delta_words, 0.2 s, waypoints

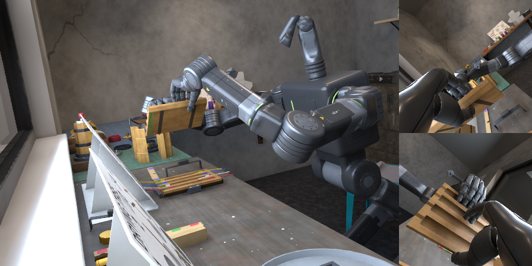R -108 175 1200, 29 63 -72, 24 -78 -58, 67, tips 14 7 125, 23 89 125, 6 89 125, -10 43 56, -22 42 51. L -50 120 1153, -22 82 53, 23 57 -79, 11, tips 15 -31 125, 21 -57 125, 4 -56 125, -13 -54 122, -28 -55 110. Base. Camera 390, -2 18 98, 99 12 0

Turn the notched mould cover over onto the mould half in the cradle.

R up 1 tipaway 0 close 15t504548487i498473497m500476495r500500500l500500500 L right 0 close 3t500498499i500500500m500503500r500502500l500499500 B500500500
